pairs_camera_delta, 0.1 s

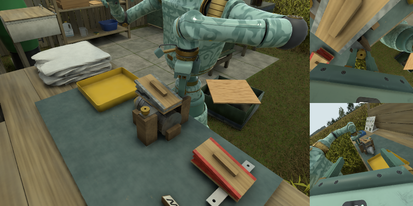R -164 -465 873, 39 71 -59, -92 33 -21, 110. L 95 -44 657, -1 79 61, 29 -58 76, 26. Base. Camera 1397, 0 -79 -61

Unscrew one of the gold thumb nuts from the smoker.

R: position x=+0 y=+0 z=+0 | L: position x=+0 y=+0 z=+1 rotation rx=+0.6 ry=-22.8 rz=-17.3 grip=-10 | base forward=+0 left=+0 turn_left=+0.0
